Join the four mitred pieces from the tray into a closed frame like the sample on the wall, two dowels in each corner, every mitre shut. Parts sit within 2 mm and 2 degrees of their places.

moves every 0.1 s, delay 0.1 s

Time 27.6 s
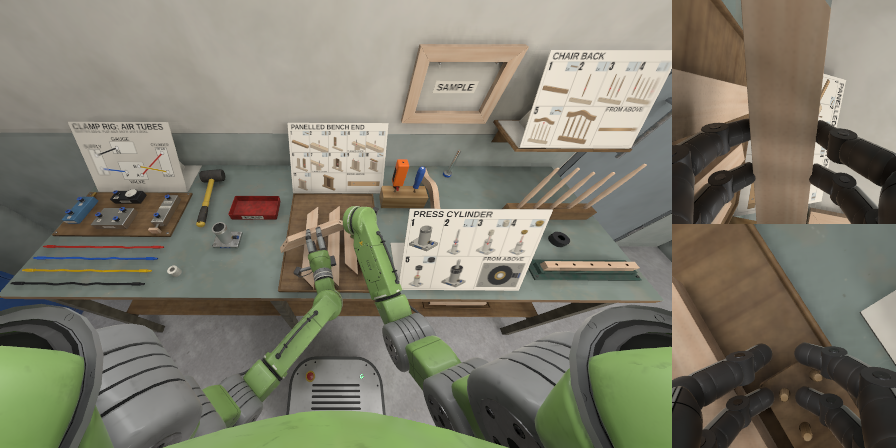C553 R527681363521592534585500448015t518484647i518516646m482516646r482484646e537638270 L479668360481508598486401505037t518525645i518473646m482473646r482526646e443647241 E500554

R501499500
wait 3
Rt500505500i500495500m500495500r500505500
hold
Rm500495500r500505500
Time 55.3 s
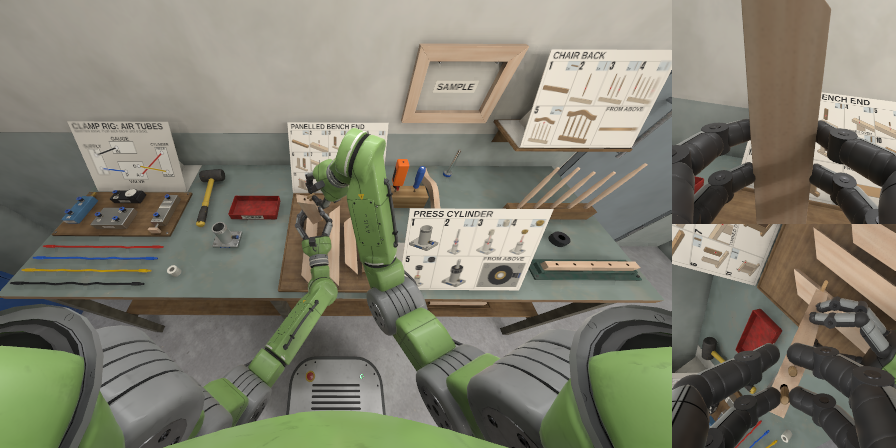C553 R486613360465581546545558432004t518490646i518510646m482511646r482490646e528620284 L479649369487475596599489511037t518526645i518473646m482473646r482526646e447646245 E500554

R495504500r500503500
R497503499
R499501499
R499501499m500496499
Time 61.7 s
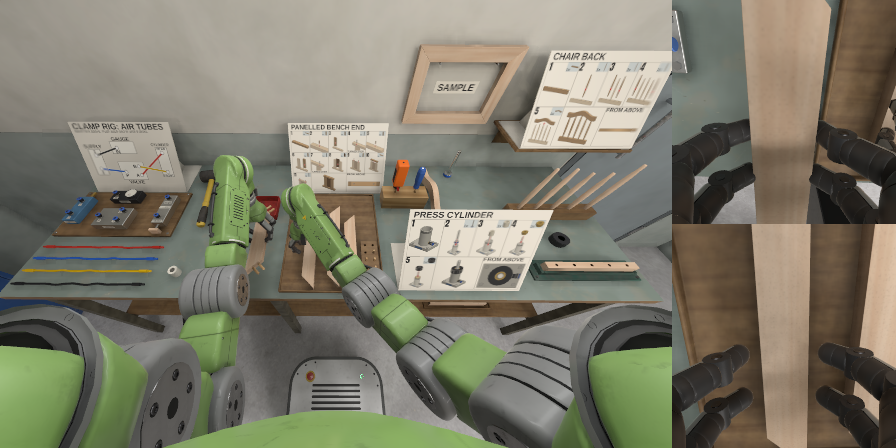C554 R473677353500600500600500498049t518468647i518533646m482532647r482467647e515620288 L433659355501599487600499501037t518526645i518473646m482473646r482526646e442603286 E500554

hold
hold
R501509497
R502518496
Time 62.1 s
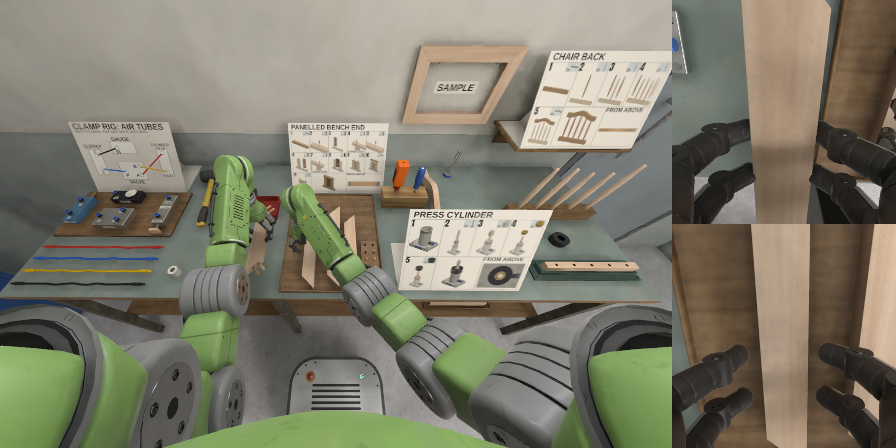C554 R473677353500600500600500498049t518468647i518533646m482532647r482467647e515620289 L433659355501599487600499501037t518526645i518473646m482473646r482526646e442603286 E500554

R502519496
R501515498500500501500
R501514499
R501513499
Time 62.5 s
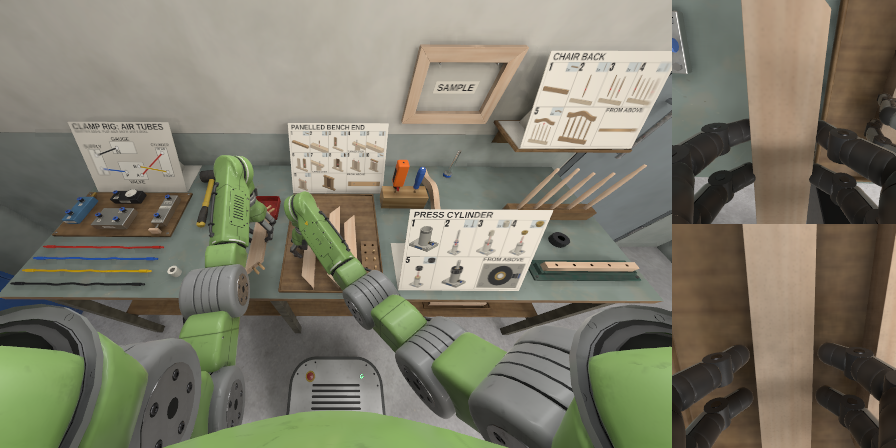C554 R473685353500600500600500498049t518468647i518533646m482532647r482467647e516622288 L433660355501599487600499501037t518526645i518473646m482473646r482526646e442603286 E500554

R501508499
hold
hold
hold
hold
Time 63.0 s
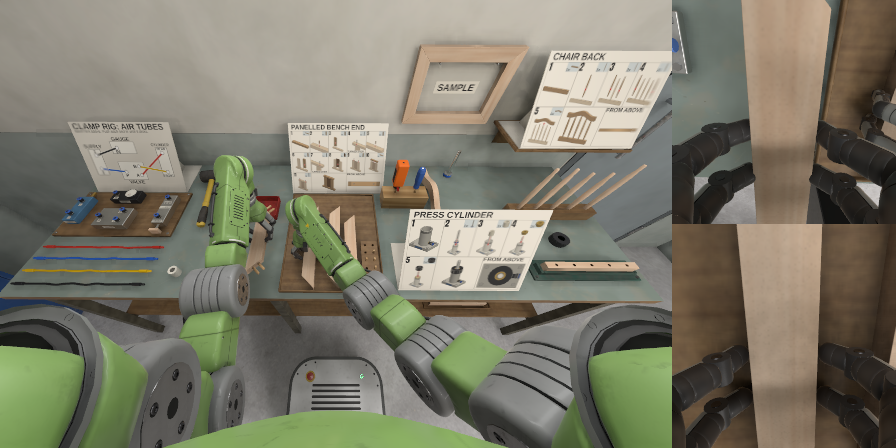C554 R473688353500600500600500498049t518468647i518533646m482532647r482467647e516623288 L433660355501599487600499501037t518526645i518473646m482473646r482526646e442603286 E500554

hold
R502499498
R502499497
hold
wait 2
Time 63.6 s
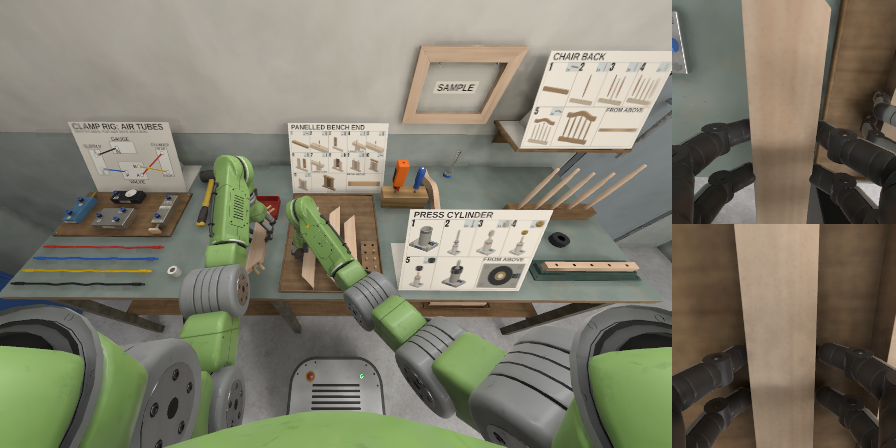C554 R473688352500600500600500498049t518468647i518533646m482532647r482467647e516624287 L433659355501599487600499501037t518526645i518473646m482473646r482526646e442603286 E500554

Rt500505500i500495500m500494500r500505500
hold
Rt500505500m500494500r500505500
Rt500499500i500495501m500499500r500502500
R501499499t500507498i500491498m500489497r500510497
Rt500522493i500471490m500469488r500530489
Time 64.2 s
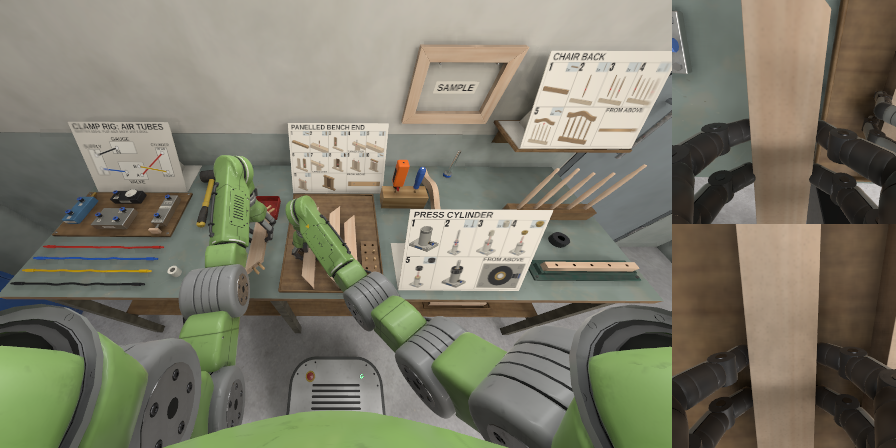C554 R473688352500600500600500498042t518470647i518528647m482528647r482471647e516623287 L433660355501599487600499501037t518526645i518473646m482473646r482526646e442603286 E500554

Rt500534485i500456477m500454475r500546476
Rt500537481i500452471m500450470r500550471
R501498499t500536482i500452472r500549472
hold
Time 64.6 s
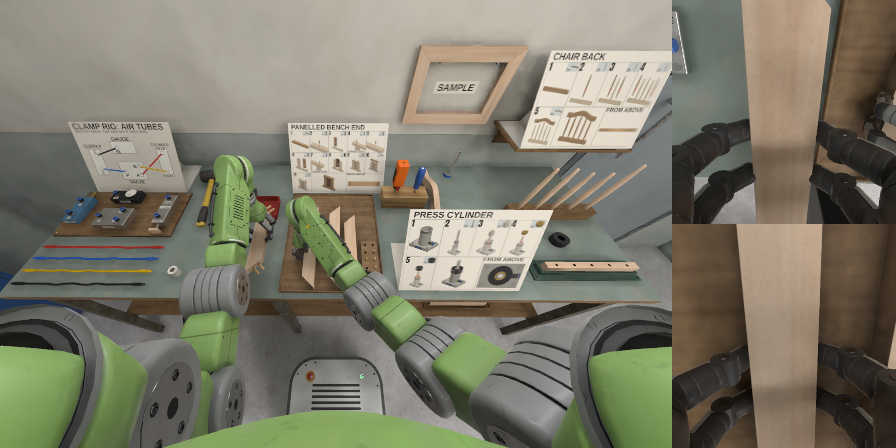C554 R473688352500600500600500498037t518474646i518527646m482527646r482474646e516623287 L433660355501599487600499501037t518526645i518473646m482473646r482526646e442603286 E500554

Rt500535483
hold
hold
R501484499
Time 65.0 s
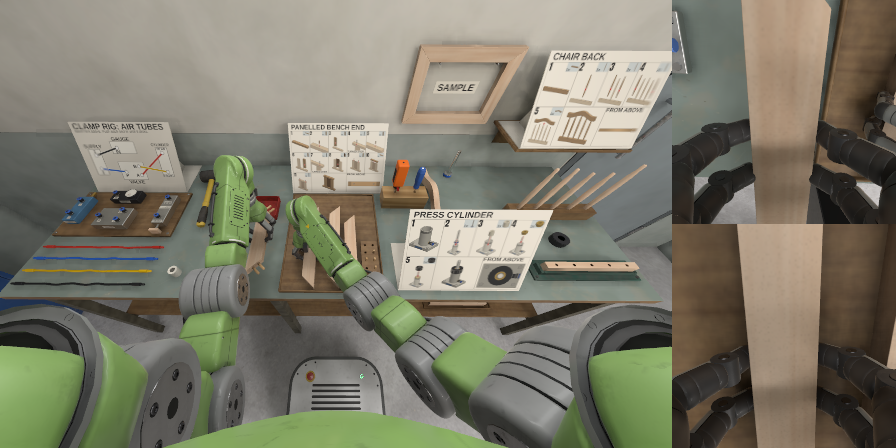C554 R473688352500600500600500498037t518474646i518527646m482527646r482474646e516623287 L433659355501599487600499501037t518526645i518473646m482473646r482526646e442603286 E500554

R501470498
R501462496501502500500
R503463489500506500500
R507471474500516500500
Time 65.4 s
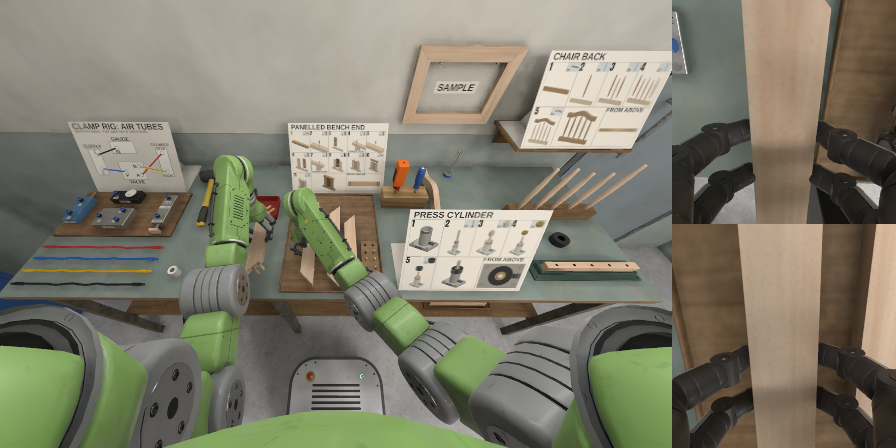C554 R473677351500600500600500496037t518474646i518527646m482527646r482474646e517622287 L433660355501599487600499501037t518526645i518473646m482473646r482526646e442603286 E500554

R512482458500527499500
R515489452499533499500
R515490455499534500500
R515493460499534499500
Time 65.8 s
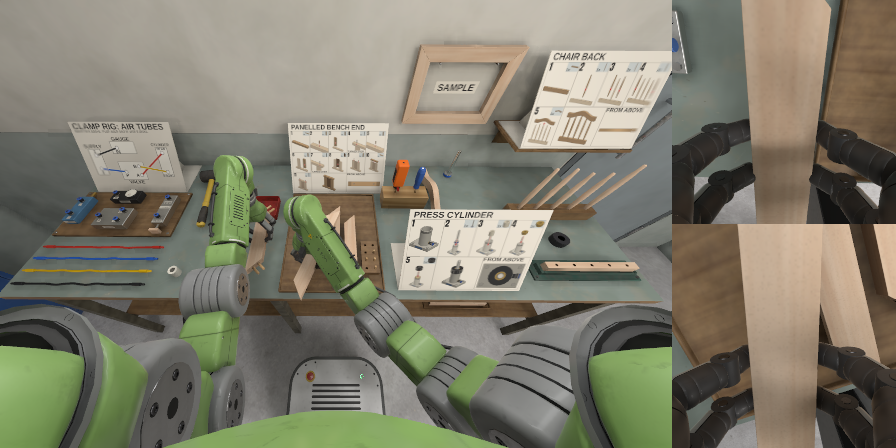C554 R478669335499600501591501459037t518474646i518527646m482527646r482474646e522626276 L433659355501599487600499501037t518526645i518473646m482473646r482526646e442603286 E500554

R515494464499534499500
R517495468499534499500
R518496472499534499500 L504500498
R519498476499533499500 L523505492
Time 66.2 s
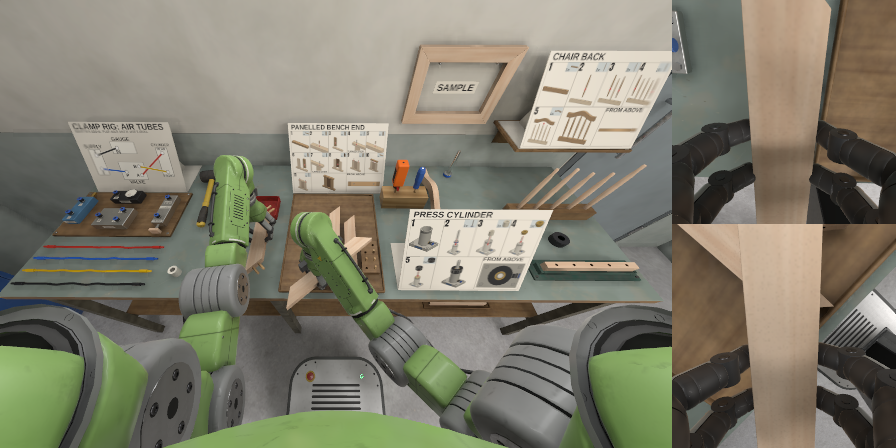C554 R485667320500600500556501417037t518474646i518527646m482527646r482474646e531631262 L434660355501599487600499501037t518526645i518473646m482473646r482526646e442604286 E500554

R521499479499533499500 L544511487
R524500482500534499500 L555515484
R529502484500532499500 L557515483
R539506480499522499500 L556516483
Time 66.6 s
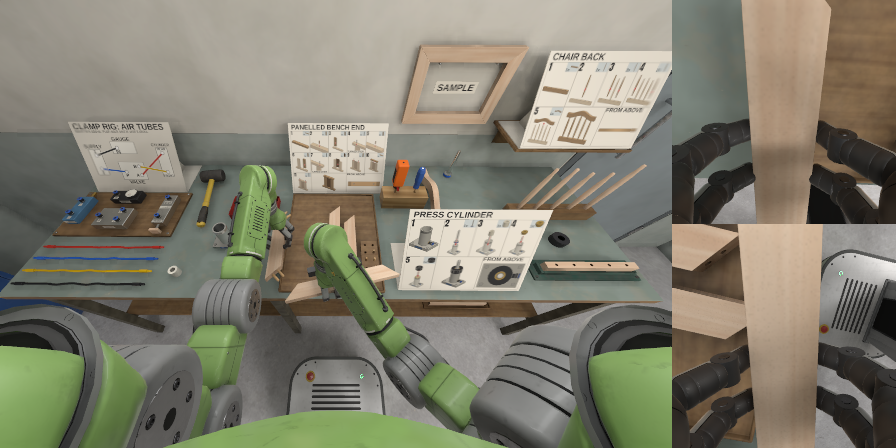C554 R493667313500600500517500401037t518474646i518527646m482527646r482474646e535632256 L451665350501599487600500501037t518526645i518473646m482473646r482526646e447608282 E500554

R544510478499510499500 L552515485
R526509492500503499500 L533509490
R503506508
R494502511
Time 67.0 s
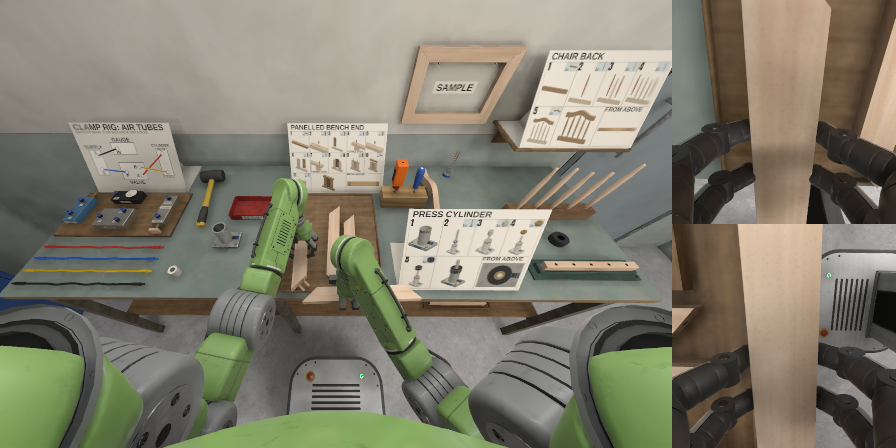C553 R505670309499600500502500400037t518474646i518527646m482527646r482474646e543635247 L467670345500599488600500501037t518526645i518473646m482473646r482526646e452613278 E500554

hold
L499499499
Ri500452471r500548473
hold
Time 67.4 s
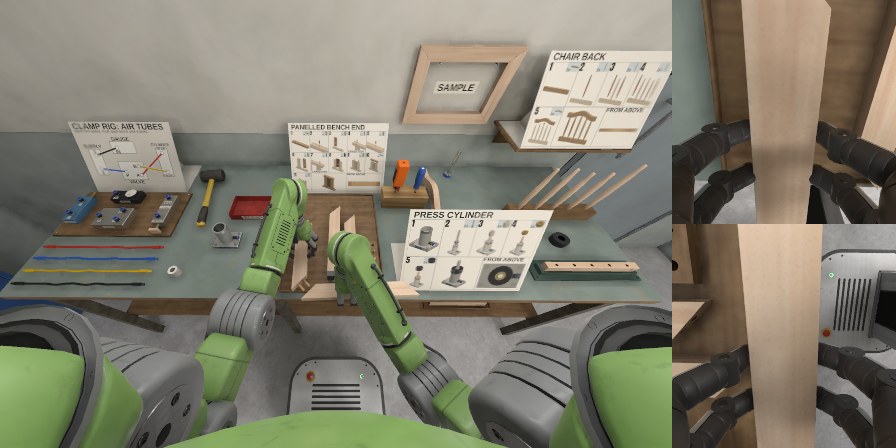C554 R504671310500600500502500400037t518474646i518527646m482527646r482474646e542635248 L468670345501599487600499501037t518526645i518473646m482473646r482526646e453613277 E500554

hold
R500500499 L500499499
L500499499
hold
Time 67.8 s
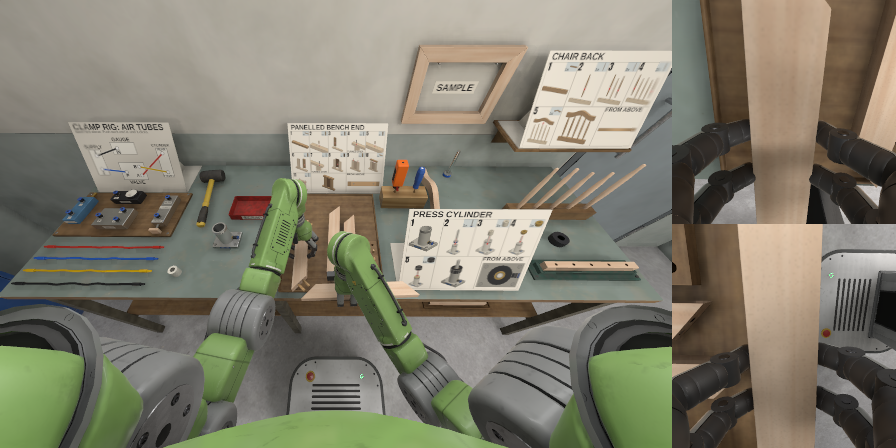C553 R504671310500600500502500400037t518474646i518527646m482527646r482474646e542635249 L468670345501599487600499501037t518526645i518473646m482473646r482526646e452613277 E500554

L500498498
hold
hold
R497499502500500499500
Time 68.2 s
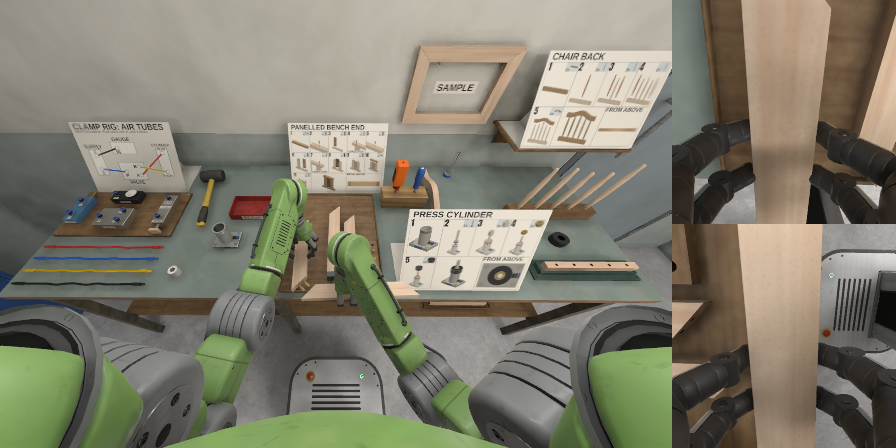C553 R504671310500600500502500400037t518474646i518527646m482527646r482474646e542635249 L468670344501599487600499501037t518526645i518473646m482473646r482526646e453613277 E500554

R493499505
R493499505500500499500
R496499503
R496499502e498496504
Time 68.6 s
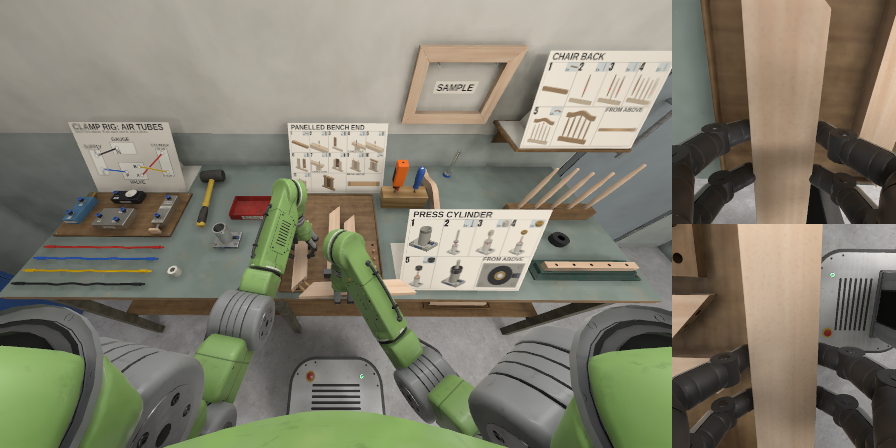C554 R502671312501600499502499400037t518474646i518527646m482527646r482474646e540635251 L468670344501599487600499501037t518526645i518473646m482473646r482526646e453613277 E500554

R496499502e498495503 Le500499501
Re498496502 Le500501501
R499499500
Lt500467485i501549472m501549472r501453473
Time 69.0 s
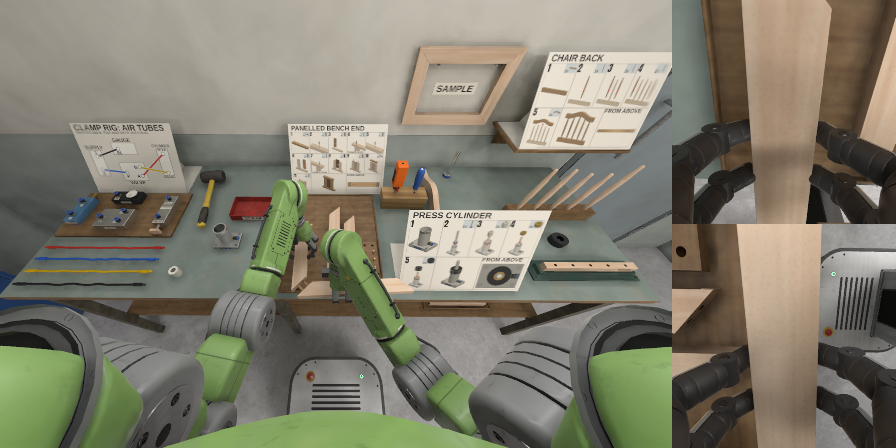C553 R501672313501600499502499400037t518474646i518527646m482527646r482474646e540634252 L468671345501599487600499501037t518526645i518473646m482473646r482526646e453614277 E500554

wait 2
R498499501 L503499497
R496499503 L505499494
R494498505 L507499492
R493498506 L508499491
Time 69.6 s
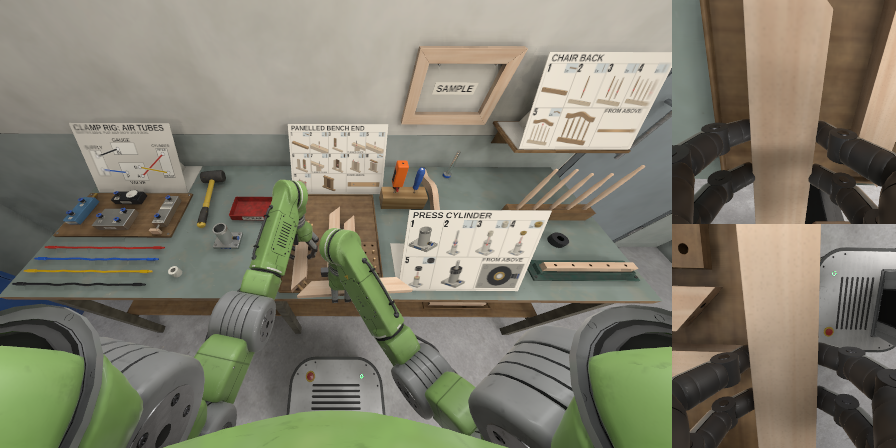C553 R500672314501600499503499400037t518474646i518527646m482527646r482474646e539634253 L468671344500599488600500500037t518525645i518473646m482472646r482525646e453614276 E500554

R494497505 L508500492
R496496503 L506500494t500467484i500549473m500549473
R500496499 L503501497
R503496497 L499501500
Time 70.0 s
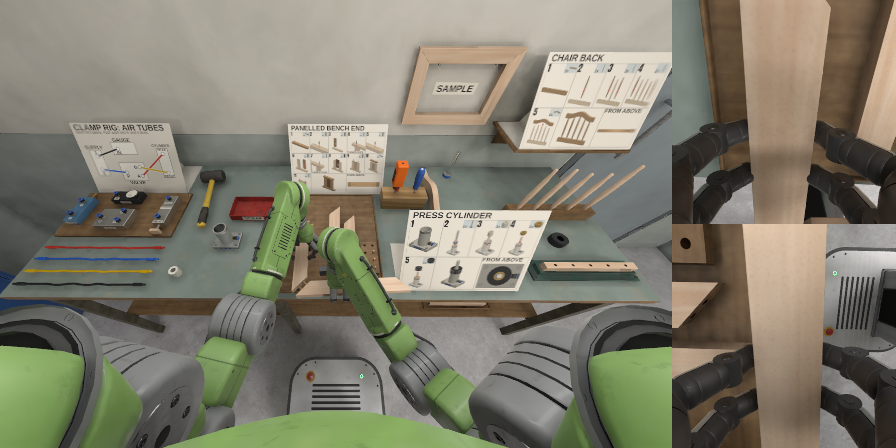C553 R500673314502600499503499400037t519476645i518529646m482529646r482477645e539634254 L469670344500599489600500500037t519524645i518472646m482471646r482524646e453614275 E500554

R503497497 L499500500
L499499500
Ri500451473m500449471r500546473
hold
R499500498 L497499500t500474489i500539482m500539482r500463482
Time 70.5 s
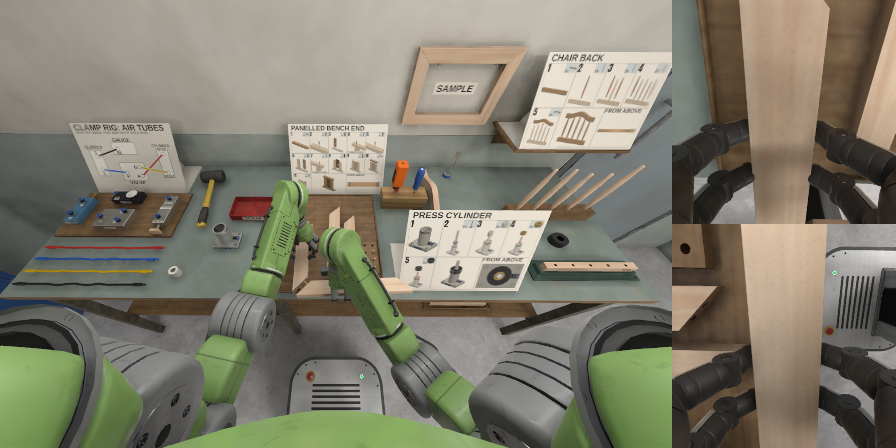C553 R500672314501600499502499400037t518476645i518529646m482528646r482476646e539634253 L469671344501599487600499501037t519525645i518472646m482472646r482525646e453614276 E500554

R488500497500501500500 L488498500500501501500t500491497i500515496m500515496r500486496
R477499496500502501500 L477498500500502501500t500501500i500500501m500500501r500500501
R470498496500502501500 L471498500500502501500t500501500i500499500m500499500r500501500
R471501496500502501500 L472498499499502501500t500501500i500498500m500498500
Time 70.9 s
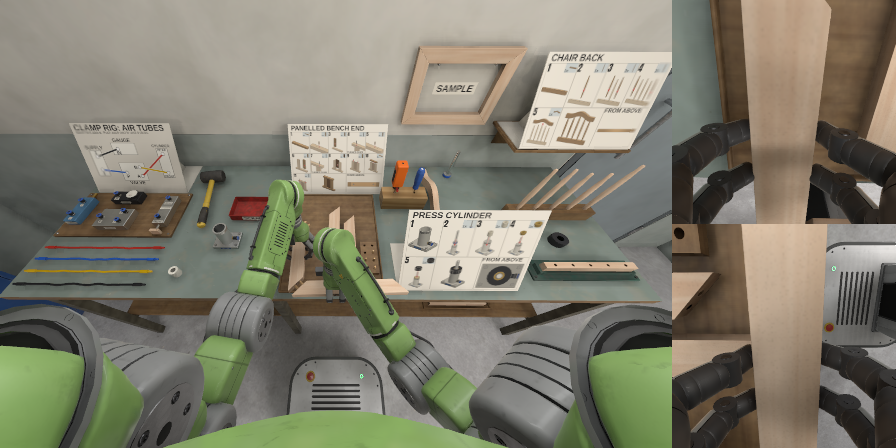C553 R495672314501600499500499400037t518476645i518529646m482528646r482476646e537634255 L464670344501599487600499500039t519527646i518471646m482471646r482527646e451613276 E500554

R482512497499501501500 L482493499i500498499m500498499r500500499
R494523498 L494489499500501501500t500504500i500495500m500495500r500505500
R500528498498500500500 L501488499t500506500m500496500r500507500
R501526499 L502488499i500497500
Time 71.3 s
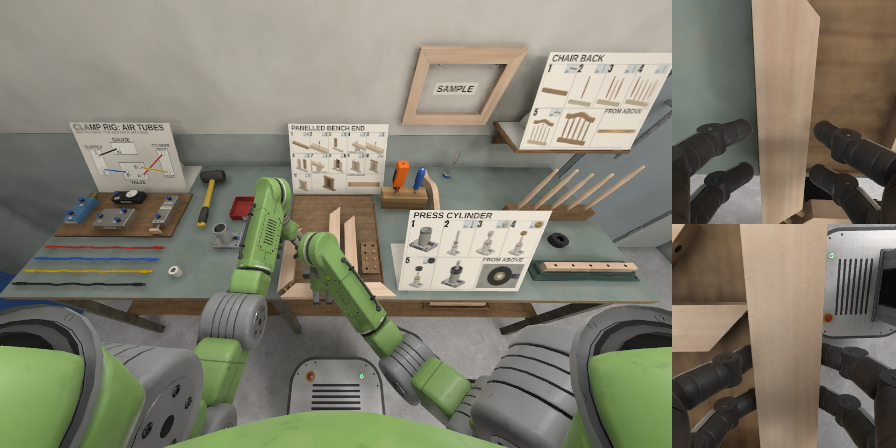C554 R488677313501600497499497400037t518476645i518529646m482529646r482476646e535637257 L457668344500599486600500498045t519529646i518468646m482468646r482529646e450612276 E500554

R501519499 Lt500503501i500499500r500503500
R501512499 L500497499
R501505499
hold
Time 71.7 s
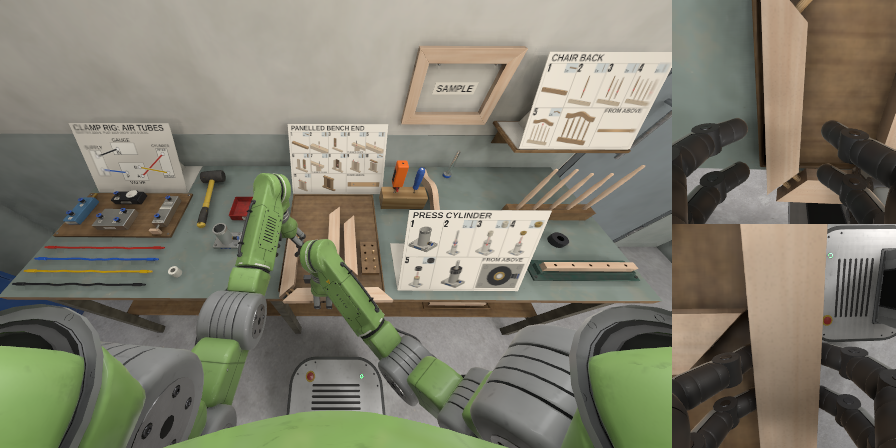C554 R487686313501600496499496400037t518476645i518529646m482528646r482476646e534640257 L456665344499599486600501497053t519534647i518465646m482466646r482534646e450610276 E500554

hold
R500500499500500501500t500526489i500460482m500459481r500537482 Lt500498500i500502500m500502500r500498500
Rt500509497i500485496m500484496r500514496 Lt500495499i500507499m500507499r500493499
Rt500499500i500500501m500500501r500500501 Lt500498500i500502500m500502500r500499500
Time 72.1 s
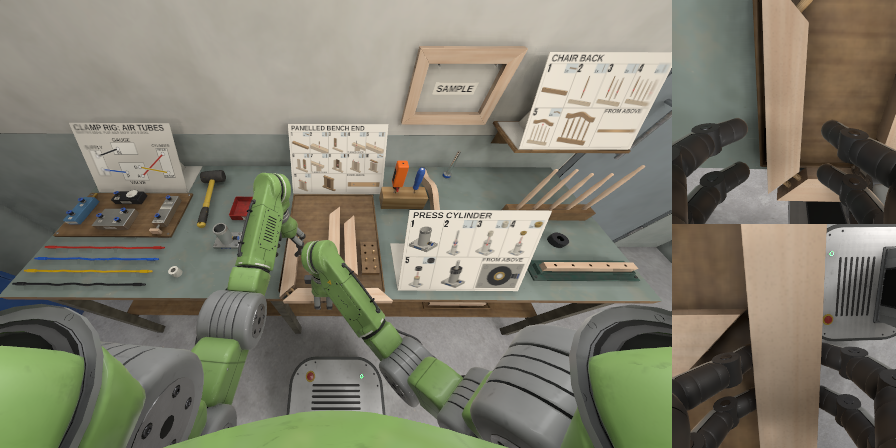C553 R487687313499600495499495400037t519476645i518529646m482529646r482476646e535641257 L456665344499599486600501497051t519533647i518466646m482467646r482533646e450610276 E500554

Rt500499500i500501500m500501500r500499500
Rt500499500i500501500m500501500r500499500 Li500498501r500502501
Rt500499500i500501500m500501500r500499500
Rt500495500i500505500m500504500r500494500
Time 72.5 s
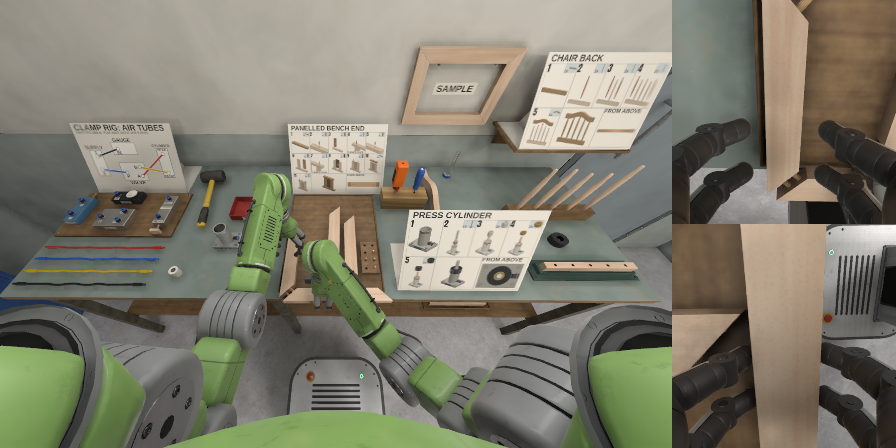C553 R487687313499600496499496400042t519473646i518531647m482531647r482473646e535641257 L456665344499599486600501497048t519532647i518468646m482468646r482532646e450610276 E500554

Rt500493501i500505500m500505500r500492500
Ri500503500m500503500r500494500
hold
Ri500499500
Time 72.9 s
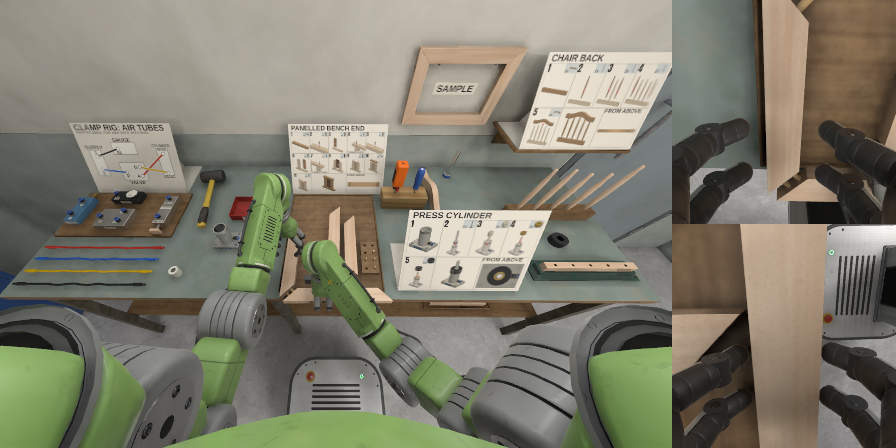C553 R487687313500600496499496400053t519467646i518535647m482535647r482466646e535641257 L456665344499599486600501497049t519532647i518467647m482468646r482532647e450610276 E500554

hold
R501497499
R501485499
R504472500501498500500 L502500499501496500500
R518468504504486500500 L513502503503478502500
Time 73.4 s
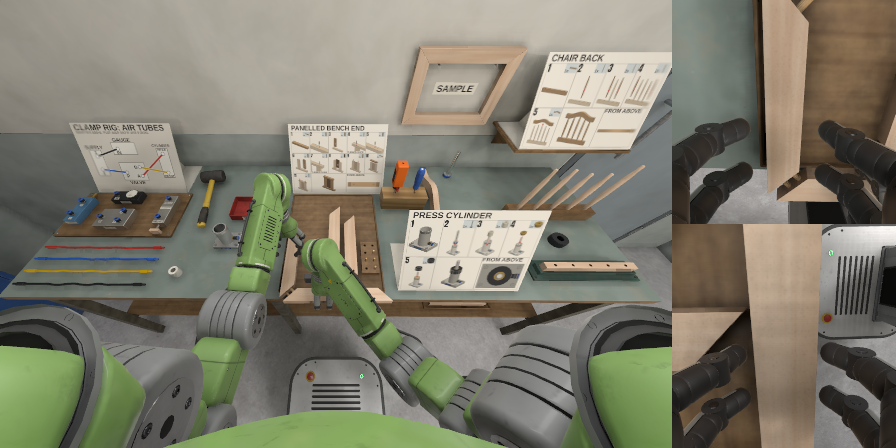C553 R488683313499600496499496400053t519466646i518535647m482535647r482466646e535640257 L456665344499599487600501498049t519532647i518467647m482468646r482532647e450610276 E500554

R534470509508473499500 L526504507505459505500
R547474513511463498500 L533505510507449505500
R554477515512457496500 L534506510507446504500
R556479516513455494500 L533506509507446502500
